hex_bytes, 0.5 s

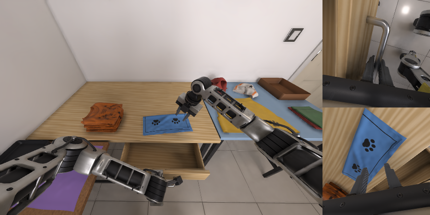R 106 419 398, -24 96 13, 74 27 -62, 38. L -16 612 131, 0 97 24, 0 24 -97, 12. Base. Head 0 42. Camera 1330, 0 67 74, 100 0 0

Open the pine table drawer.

7AD6DC8DD6AE7BA467A768009687A96C5803800FF0800800800800800
